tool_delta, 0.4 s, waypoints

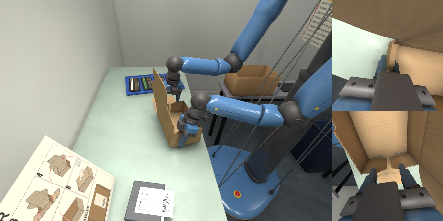R 37 542 708, -3 100 9, -96 -1 -28, 63. L 76 596 474, -29 95 -14, -28 6 96, 13. Base. Camera 635, 1 65 76, 100 -2 0

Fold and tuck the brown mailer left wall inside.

R501499505501500500500 L497497511494501498496 B500500500
